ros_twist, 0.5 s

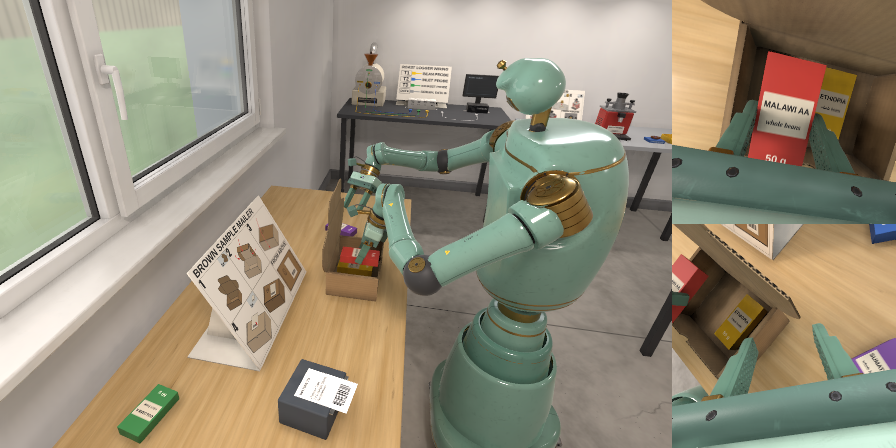R 561 -200 163, 33 56 -76, 77 -62 -12, 59. L 503 33 121, 34 0 -94, -1 -100 -1, 53. Base. Camera 420 1069 785, 14 -87 -48, -99 -17 3

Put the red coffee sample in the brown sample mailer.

right_twist: {linear: {x: 0.034, y: -0.019, z: 0.036}, angular: {x: 0.21, y: -0.20, z: 0.65}}
right_gripper: {position: 0.049}
left_twist: {linear: {x: 0.000, y: -0.001, z: -0.001}, angular: {x: 0.00, y: 0.00, z: 0.00}}
left_gripper: {position: 0.043}
cmd_vel: {linear: {x: 0.000, y: 0.000}, angular: {z: 0.000}}
